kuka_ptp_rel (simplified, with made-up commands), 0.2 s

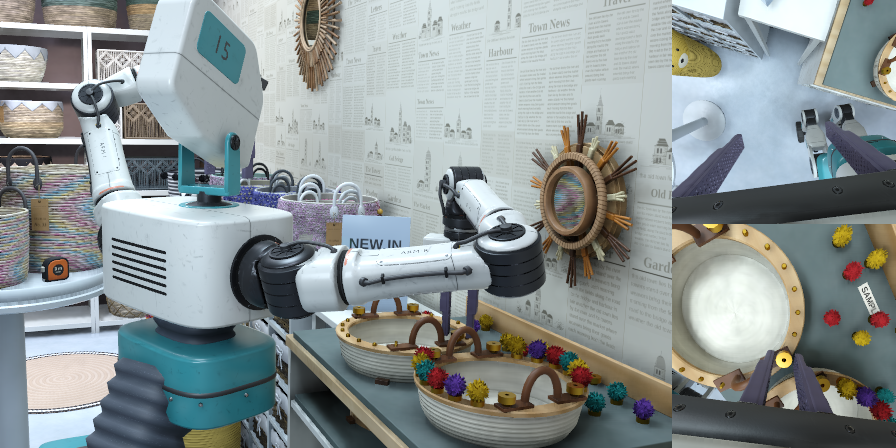R joints 108 62 -87 112 -75 103 -155, 399 -287 909, 1 1 -100, 45 -89 0, 31. L joints -3 143 36 87 -33 110 -152, 327 296 1156, 0 0 -100, 0 -100 0, 128. Torso joints 216. Base. Camera -646 -1027 1274, 70 70 -14, 71 -70 2

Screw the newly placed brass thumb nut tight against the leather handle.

R: GRIP(1.7)
